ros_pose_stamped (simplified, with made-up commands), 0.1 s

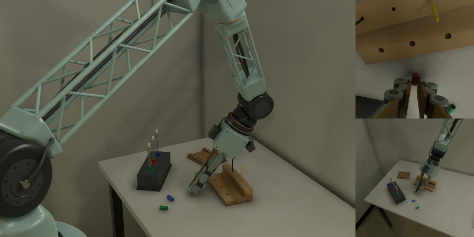R 455 -606 30, 26 46 -85, -87 48 0, 12. Base. Camera -929 69 895, 84 -38 -38, -42 -91 -3
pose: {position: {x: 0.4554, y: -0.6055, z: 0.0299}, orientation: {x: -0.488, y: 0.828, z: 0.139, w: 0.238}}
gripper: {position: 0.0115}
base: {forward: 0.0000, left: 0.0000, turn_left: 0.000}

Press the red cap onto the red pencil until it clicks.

pose: {position: {x: 0.4563, y: -0.6051, z: 0.0409}, orientation: {x: -0.486, y: 0.830, z: 0.134, w: 0.238}}
gripper: {position: 0.0000}
base: {forward: 0.0000, left: -0.0001, turn_left: 0.000}
